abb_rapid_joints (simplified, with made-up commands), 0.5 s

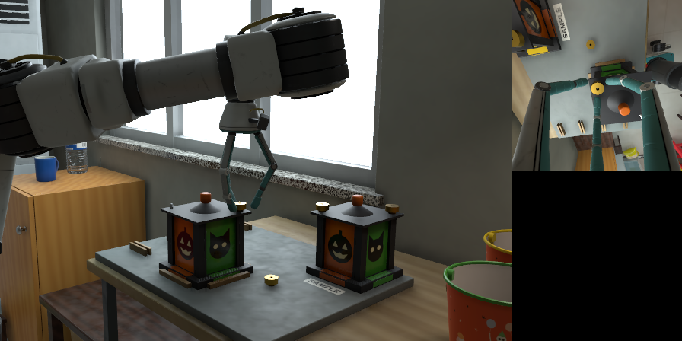R joints 114 53 -101 108 -78 91 97, 476 -185 964, 0 0 -100, -74 68 0, 41, tips 0 -27 199, 24 13 200, -23 14 200. Torso joints 285. Base. Camera -244 -947 1224, 70 70 -18, 71 -71 1
MoveAbsJ [113.9,52.7,-101.0,108.1,-78.3,90.5,96.9], v10, fine, tool0;
g_MoveTo 41.4;
Set_thumb [0.0,-26.9,199.5];
Set_index [24.1,13.4,199.5];
Set_middle [-22.7,14.0,199.6];
Set_torso [284.9];
Set_base [0.0,0.0,0.0];

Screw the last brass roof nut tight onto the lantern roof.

MoveAbsJ [114.8,54.2,-97.4,106.8,-76.8,95.0,68.6], v80, fine, tool0;
Set_thumb [0.0,-26.9,199.3];
Set_index [23.9,13.2,199.6];
Set_middle [-22.6,14.3,199.6];
Set_base [0.0,-0.1,0.0];
